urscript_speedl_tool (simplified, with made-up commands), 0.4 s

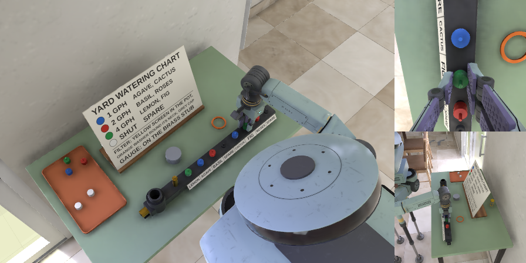R 179 1087 711, 0 100 0, -66 1 75, 20. Base. Camera 1160, 0 85 53, 100 0 0

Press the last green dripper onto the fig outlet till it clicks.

speedl(in_tool([-0.001, 0.001, -0.004, -0.01, 0.01, 0.00]), a=5)
rq_move(187)
set_base([0.000, 0.000, 0.000])
